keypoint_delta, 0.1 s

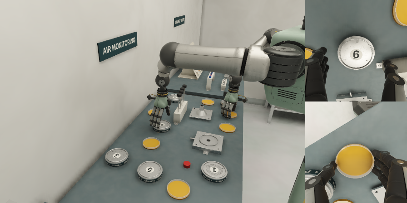R 493 662 1209, 0 100 -1, -70 -1 -71, 85, tips 0 -55 145, 23 44 147, 0 48 146, -23 44 147. L 49 615 1059, 0 100 1, 57 0 82, 126, tips 0 76 145, 23 -74 147, 0 -74 147, -23 -74 147. Base. Camera 681, 0 43 90, 100 1 0

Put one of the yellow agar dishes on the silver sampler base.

R499497498489500488510500510t500512500i500492500m500489500r500492500 L500500500 B500500500
